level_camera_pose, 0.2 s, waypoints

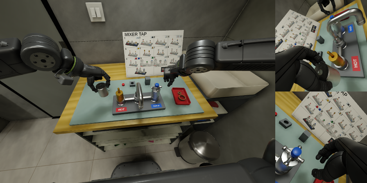R 147 301 332, 0 100 0, -9 0 100, 20, tips 13 23 105, 20 56 105, 5 56 105, -8 34 55, -18 33 50. L -155 281 278, -1 100 -1, -74 -1 -67, 36, tips 13 -14 104, 20 -63 105, 5 -63 105, -8 -35 48, -18 -35 43. Base. Head -6 48. Camera 444, 0 74 67, 100 0 0
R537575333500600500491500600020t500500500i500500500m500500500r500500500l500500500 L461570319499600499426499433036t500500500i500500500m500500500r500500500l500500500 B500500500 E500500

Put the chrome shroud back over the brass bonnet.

L474561323500600500435500424021t501485497i499506499m500507498r500500499l500500499
